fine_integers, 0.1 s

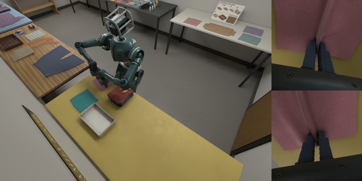R 324 -162 16, 1 1 -100, 99 -17 1, 10. L 349 13 16, 1 -1 -100, -99 16 -1, 7. Base. Camera 841 890 1125, -47 -41 -78, -64 76 -2
32398,-16223,1583,23978,20244,206,1031,34892,1257,1596,20392,-23871,221,704,0,0,0

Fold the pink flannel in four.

32785,-16450,1983,23974,20238,105,533,35142,1402,1896,20561,-23858,106,702,0,-2,-1
